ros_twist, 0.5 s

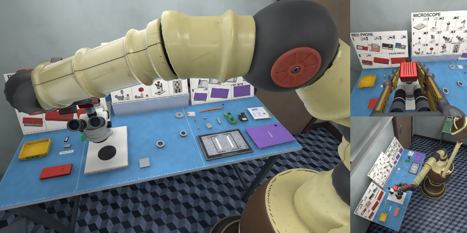R 565 617 319, 76 -11 -64, -13 -99 1, 47. Base. Camera 10 492 695, 68 -25 -69, -34 -94 1

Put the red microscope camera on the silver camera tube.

twist: {linear: {x: 0.001, y: 0.001, z: -0.001}, angular: {x: -0.01, y: 0.00, z: 0.00}}
gripper: {position: 0.061}
cmd_vel: {linear: {x: 0.000, y: 0.000}, angular: {z: 0.000}}
